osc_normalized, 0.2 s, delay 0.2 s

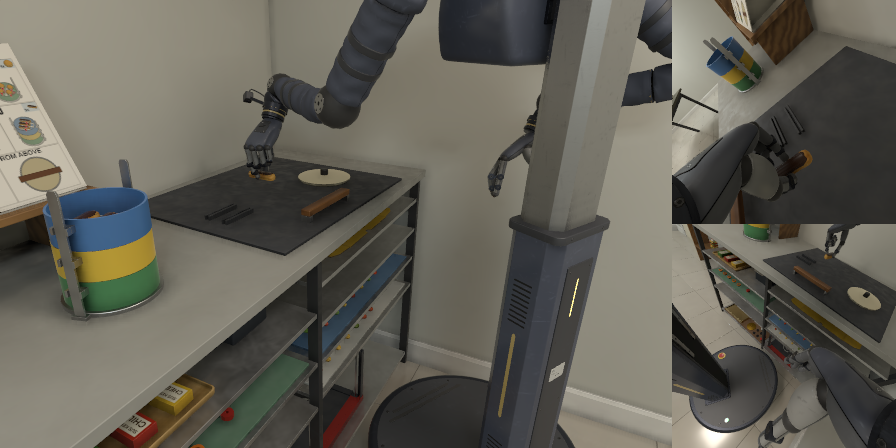R 119 -201 879, -38 7 -92, 63 74 -21, 96, tips 15 -12 123, 21 106 124, 4 106 125, -13 107 122, -28 104 102. L 547 299 893, 5 -11 -99, 43 -89 12, 10, tips 15 -29 125, 15 -64 125, 7 -44 67, -10 -41 59, -21 -40 54. Base. Camera -576 800 1253, 77 -51 -39, -55 -84 0

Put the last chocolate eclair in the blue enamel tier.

[0.000, 0.000, 0.000, 0.000, 0.000, 0.000, -1.00, 0.000, 0.000, 0.000, 0.000, 0.000, 0.000, 0.000, 0.000, 0.000, 0.000, 0.000, 0.000, 0.000, 0.000, 0.000, -0.075, 0.105, 0.047, 0.001, -0.001, -0.085, 1.00, 0.000, 0.000, 0.000, 0.000, 0.000, 0.000, 0.000, 0.000, 0.000, 0.000, 0.000, 0.000, 0.000, 0.000, 0.000, 0.000, 0.000, 0.000]
